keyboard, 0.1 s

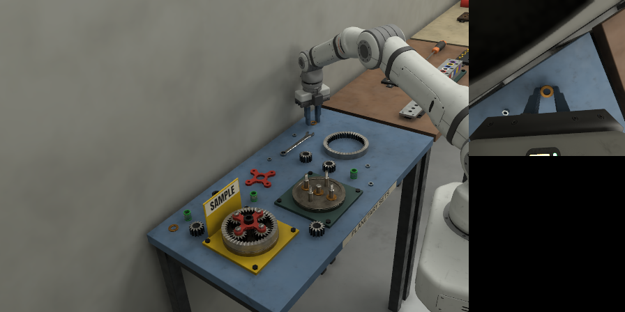R 193 801 1425, 1 100 -1, 93 0 37, 26. Base. Camera 814, -6 54 84, 99 11 0

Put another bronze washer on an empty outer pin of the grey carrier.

> r7 s2 x10
